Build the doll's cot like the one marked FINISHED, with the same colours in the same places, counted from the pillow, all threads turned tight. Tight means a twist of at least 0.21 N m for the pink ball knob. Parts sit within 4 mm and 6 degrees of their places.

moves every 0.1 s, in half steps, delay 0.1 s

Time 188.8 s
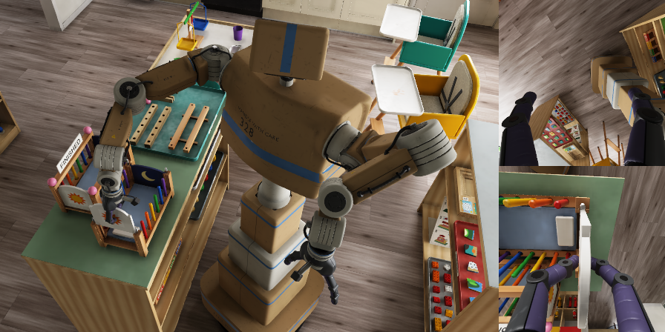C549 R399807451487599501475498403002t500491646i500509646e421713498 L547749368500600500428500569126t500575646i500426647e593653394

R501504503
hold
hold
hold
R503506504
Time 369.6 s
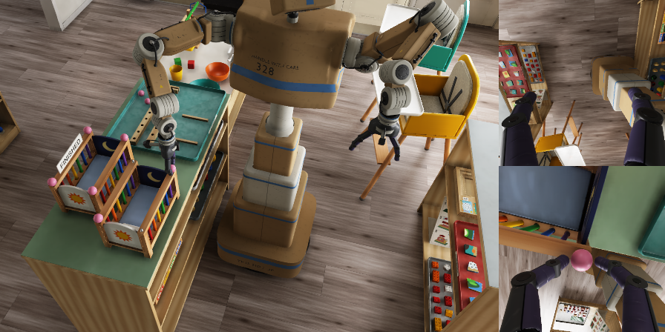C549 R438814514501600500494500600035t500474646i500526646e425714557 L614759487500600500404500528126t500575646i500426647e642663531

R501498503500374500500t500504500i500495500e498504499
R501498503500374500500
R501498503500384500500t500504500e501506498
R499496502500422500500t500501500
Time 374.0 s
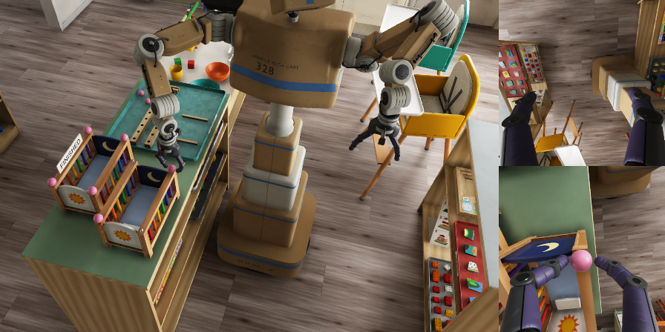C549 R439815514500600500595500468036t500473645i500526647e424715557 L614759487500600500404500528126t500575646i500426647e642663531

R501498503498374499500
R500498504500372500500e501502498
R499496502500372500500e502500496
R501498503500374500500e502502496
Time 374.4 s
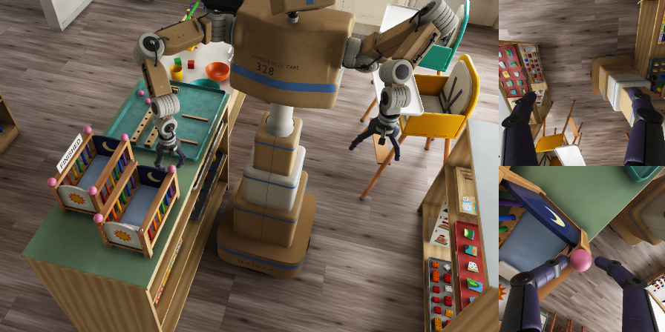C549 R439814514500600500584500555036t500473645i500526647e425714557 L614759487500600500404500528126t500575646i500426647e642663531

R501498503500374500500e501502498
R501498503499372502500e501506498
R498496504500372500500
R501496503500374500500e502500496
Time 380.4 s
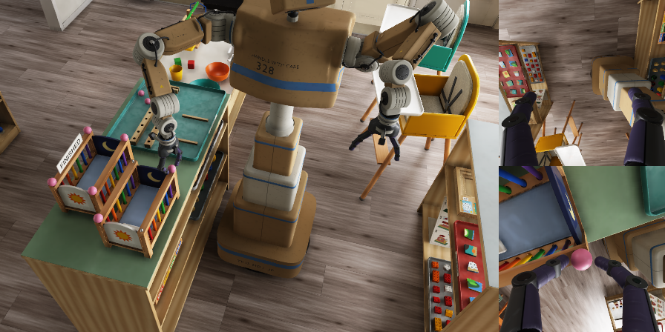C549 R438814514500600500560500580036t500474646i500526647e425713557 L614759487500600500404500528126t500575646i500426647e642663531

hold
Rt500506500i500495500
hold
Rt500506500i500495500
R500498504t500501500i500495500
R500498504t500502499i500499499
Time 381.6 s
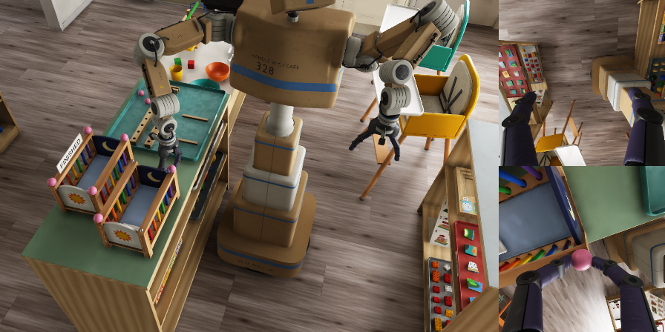C549 R438814514500600500561500579023t500480646i500519646e425714557 L614759487500600500404500528126t500575646i500426647e642663531

R501504503500594500500
R500504504500614500500
R500504504500624500500
R500504504500626500500
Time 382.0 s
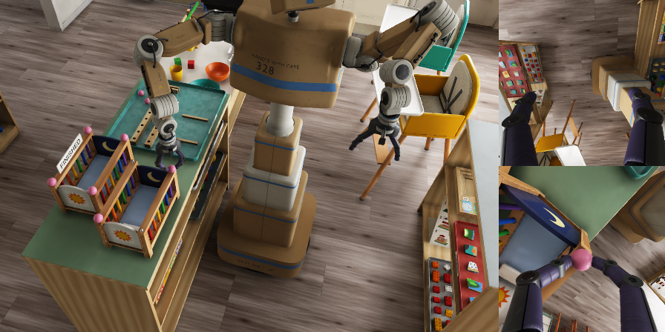C549 R438815514500600500595500530023t500480646i500519646e424717558 L614759487500600500404500528126t500575646i500426647e642663531

R503504504500628500500e501520498
R503504504500630500500
R503504504501628498500
R501504503501628498500e502518501
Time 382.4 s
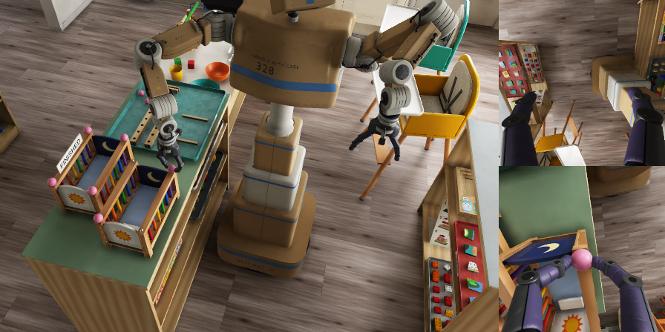C549 R438815514500600500583500445023t500480646i500519646e423721559 L614759487500600500404500528126t500575646i500426647e642663531

R503504504500626500500e504508497
R503504504500626500500
R503504504500610500500e504502497
R501504503500590500500
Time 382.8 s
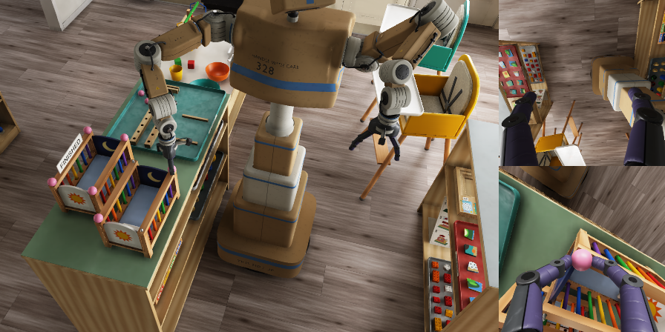C549 R438815514500600500510500401023t500480646i500519646e422723560 L614759487500600500404500528126t500575646i500426647e642663531

R501504503500552500500
hold
R501504503
R501504503500504500500
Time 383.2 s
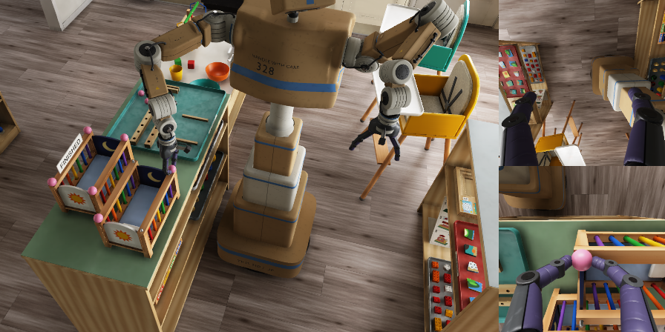C549 R438815514500600500470500404023t500480645i500520646e422723560 L614759487500600500404500528126t500575646i500426647e642663531

hold
hold
R501502503500498500500t500517493i500476490
R501500503500492500500t500506498i500491497
Rt500499500i500501500
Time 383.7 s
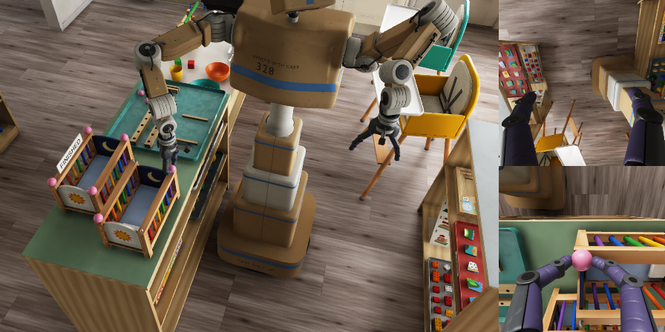C549 R438815514500600500472500404024t500480646i500520646e422723560 L614759487500600500404500528126t500575646i500426647e642663531

Rt500497500i500503500
Rt500495500i500504500
Rt500494500i500505500
Ri500505500
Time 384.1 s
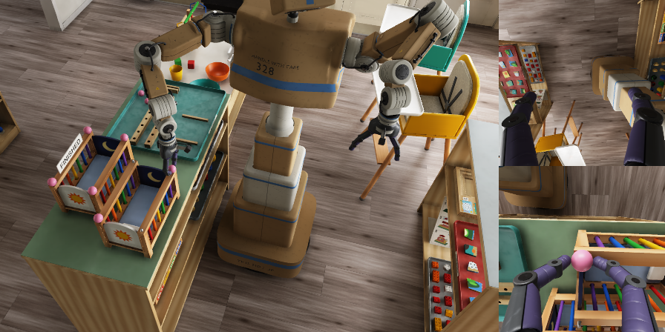C549 R438815514500600500474500404032t500476646i500524646e422723560 L614759487500600500404500528126t500575646i500426647e642663531

Rt500498500i500503500
R501486503e503488495
R501468503e502470496
R499450506498496499500t500498500i500502500e493458506
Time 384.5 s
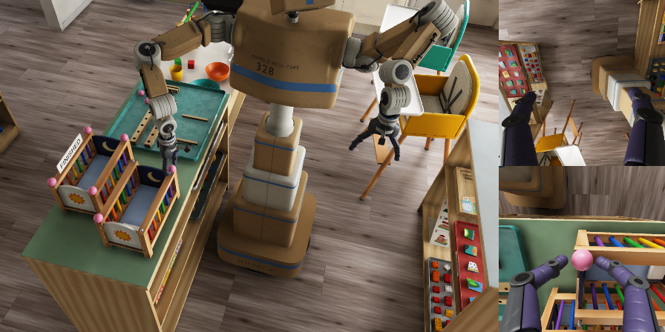C549 R438814514500600500473500404038t500472646i500527646e422722560 L614759487500600500404500528126t500575646i500426647e642663531

R495440515500492500500i500502501e492450512
R487448541500478500500e482456529
R474468574500460500500e463468560
R464488600500446500500
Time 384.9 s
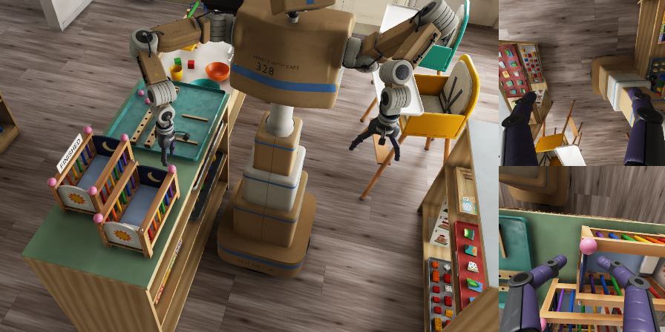C549 R436803519500600499484499401042t500470646i500529647e420713563 L614759487500600500404500528126t500575646i500426647e642663531

R459498609503442499500
R459500609503442499500
R462502608500442500500
R463504606500440500500
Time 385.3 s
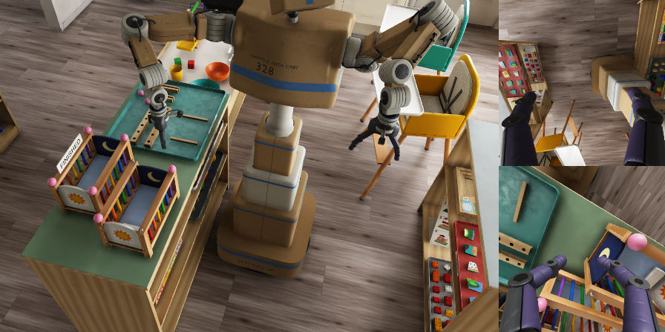C549 R428803541500600499525499403042t500470646i500529647e410712583 L613759487500600500404500528126t500575646i500426647e642663531

R462504608502440501500
R462506608502440501500
R461506610502440501500
R462506608502440501500
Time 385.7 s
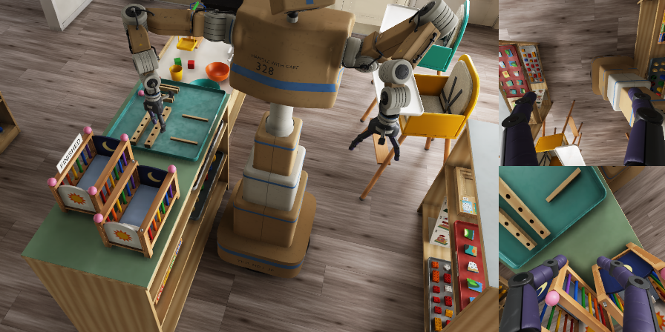C549 R420805563501600499562499422042t500470646i500529647e405717607 L613759487500600500404500528126t500575646i500426647e642663531

R463508606502440501500
R462508608500440500500e532524610
R464508609500440500500e540504603
R461506610501440503500e544484594
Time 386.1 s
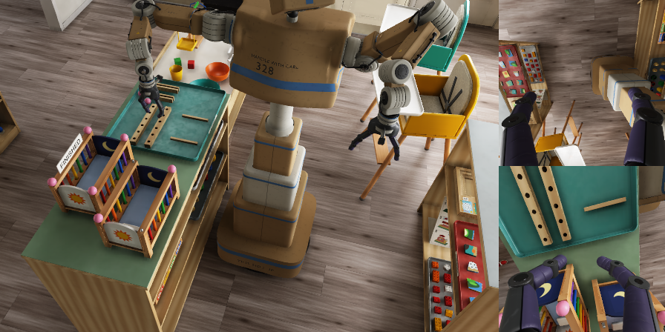C549 R411807584502600499589498454042t500470646i500529647e410724632 L613759487500600500404500528126t500575646i500426647e642663531

R463506606501440503500e544470581
R463506606501440503500e544458565
R463506606499438502500e544454556
R460506607499438502500e544466552
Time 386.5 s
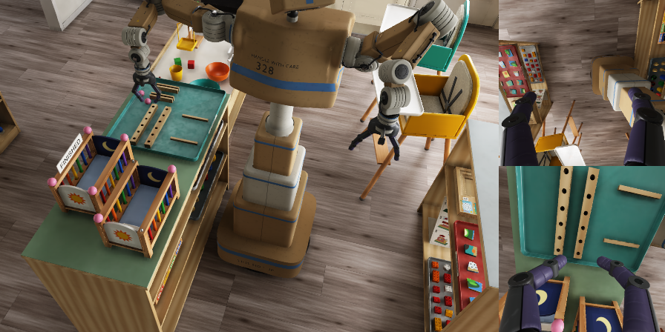C549 R403809607501600500600499495042t500470646i500529647e419719650 L613759487500600500404500528126t500575646i500426647e642663531

R463506606499440502500
R464508609501440503500
R464508609501438503500
R462506608499438502500
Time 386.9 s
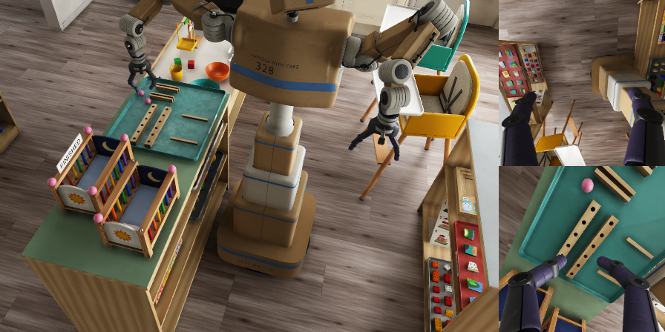C549 R395811628501600500593500536042t500470646i500529647e427713659 L613759487500600500404500528126t500575646i500426647e642663530

R462506608499438502500
R463506606501440503500e502494501
R463508606502440501500
R464508604500442500500
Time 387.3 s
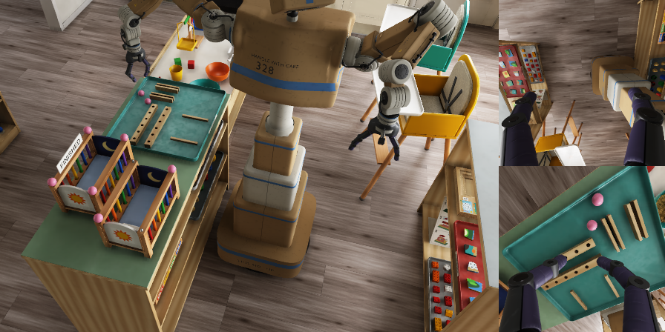C549 R386813650501600499570500572042t500470646i500529647e429710660 L613759487500600500404500528126t500575646i500426647e642663530

R464506603499442502500
R471504588501450503500e481524484
R480502566501464503500
R488500539501480503500
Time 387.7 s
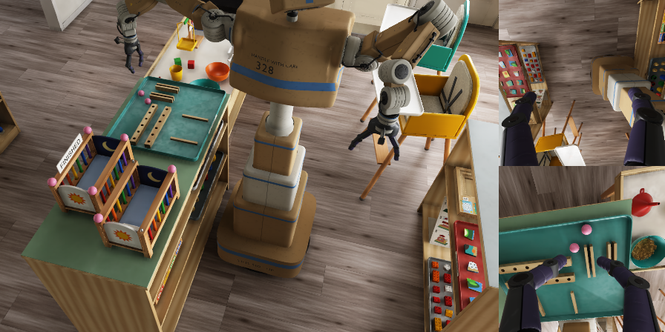C549 R379815669501600499539500592042t500470646i500529647e425712656 L613759487500600500404500528126t500575646i500426647e642663530

R494498517502490501500
R500496504
hold
hold
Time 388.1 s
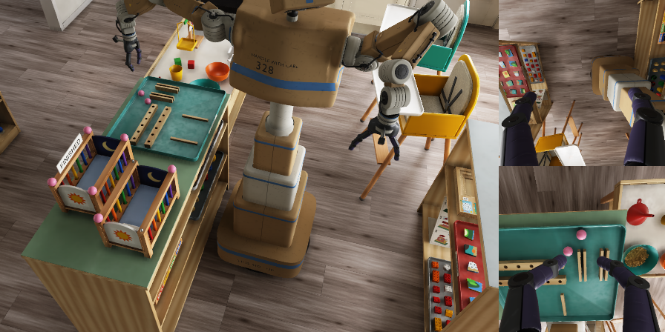C549 R378815673501600500532500595042t500470646i500529647e423714654 L613759487500600500404500528126t500575646i500426647e642663530

hold
hold
R505498498
hold
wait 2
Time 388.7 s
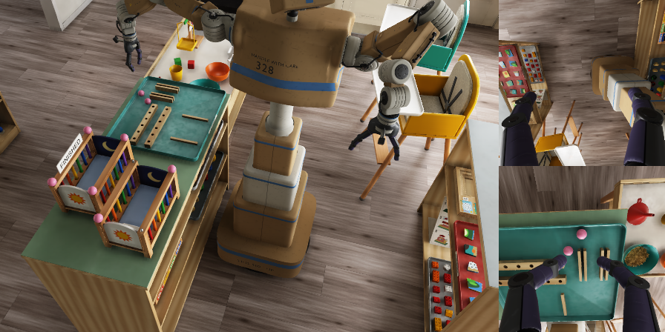C549 R378815672501600500532500595042t500470646i500529647e424714655 L613759487500600500404500528126t500575646i500426647e642663530

R502500501 L504502502
R502510501e496502494 L504512502e500516500
R502526501e493510488 L502528501e500532500
R504540500e491522487 L502542501e500544500
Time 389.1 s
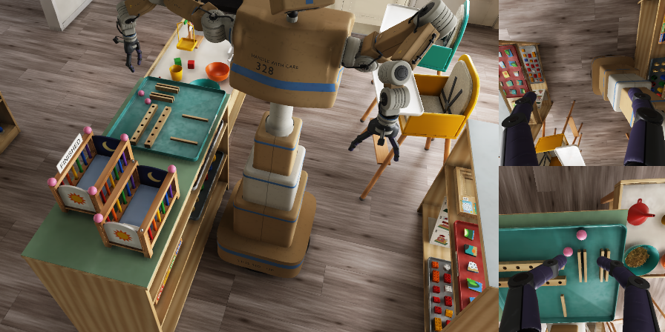C549 R378817672501600500532500595042t500470646i500529647e423714654 L613761487500600500404500528126t500575646i500426647e642664530

R502548501e491536487 L502550501e500546496
R502550501e492540489 L504552502e500548496
R502546501e494540490 L504548502e499546497
R504542502e495538491 L504544502e500544500
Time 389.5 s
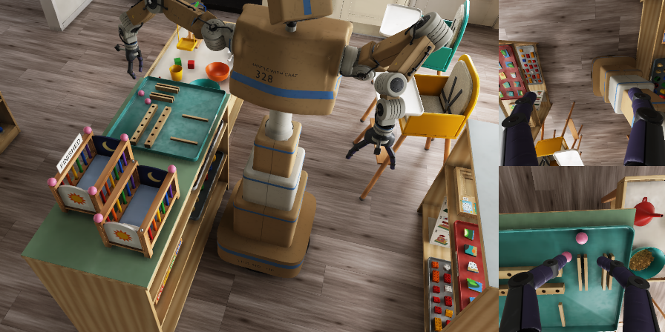C549 R378827672501600500532500595042t500470646i500529647e421721651 L613771487500600500404500528126t500575646i500426647e642673529

R504538502e496536494 L502540501e500542500
R502538501e494538493 L502540501e500542500
R502540501e495540491 L504540502e500544500
R502542501e494540490 L504540502e499544502
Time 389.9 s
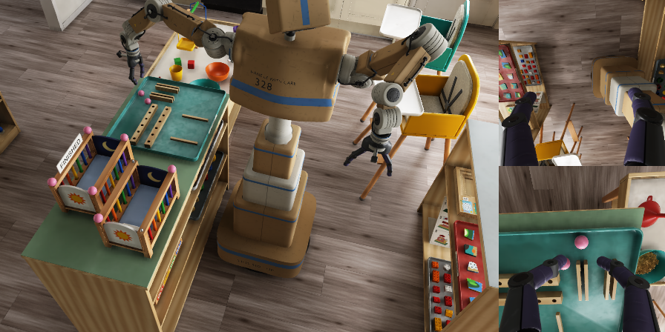C549 R378836672501600500532500595042t500470646i500529647e420729650 L613780487500600500404500528126t500575646i500426647e642682529

R501538503e494538490 L502540501e499542502
R502534501e495534491 L502536501e498540504
R502520501e496524489 L504522502e499532506
Re497508492
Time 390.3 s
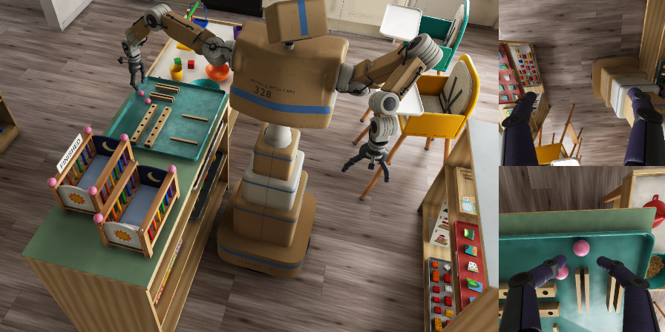C549 R378844672501600500533500595042t500470646i500529647e419737648 L613788487500600500404500528126t500575646i500426647e642691529

R504498502
hold
hold
hold
